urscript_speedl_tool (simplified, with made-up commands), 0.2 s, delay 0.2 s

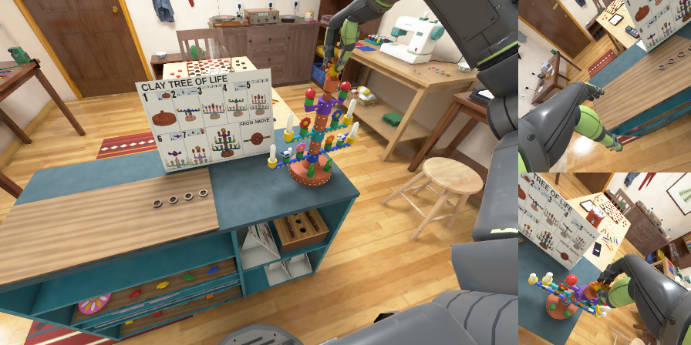R 183 168 536, 0 100 1, -41 0 91, 9, tips 15 33 124, 24 56 126, 6 58 125, -10 42 56, -22 42 51. L -486 266 138, -1 100 1, 30 1 -95, 96, tips 15 12 123, 21 -106 124, 4 -106 125, -13 -107 122, -28 -104 102. Base. Camera 531, 0 71 71, 100 0 0

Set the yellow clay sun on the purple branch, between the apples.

right: speedl(in_tool([0.003, 0.002, 0.007, -0.04, 0.00, 0.13]), a=5)
right: rq_move(255)
right: set_thumb([0.000, 0.000, 0.000])
right: set_index([0.000, 0.000, 0.000])
right: set_middle([0.000, 0.000, 0.000])
right: set_ring([0.000, 0.000, 0.000])
right: set_little([0.000, 0.000, 0.000])
left: speedl(in_tool([0.000, 0.000, 0.000, 0.00, 0.00, 0.00]), a=5)
left: rq_move(0)
left: set_thumb([0.000, 0.000, 0.000])
left: set_index([0.000, 0.000, 0.000])
left: set_middle([0.000, 0.000, 0.000])
left: set_ring([0.000, 0.000, 0.000])
left: set_little([0.000, 0.000, 0.000])
set_base([0.000, 0.000, 0.00])
